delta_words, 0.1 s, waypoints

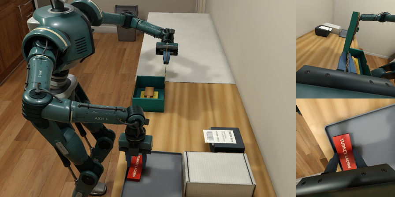R -39 786 788, 1 100 0, 99 -1 -15, 44. L 90 643 1335, -8 26 -96, -100 -2 8, 3. Base. Camera 1673, 0 54 84, 100 0 0

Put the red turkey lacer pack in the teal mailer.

R right 7 up 5 near 1 tipaway 0 close 2 L right 0 tipaway 0 open 3 B501500500
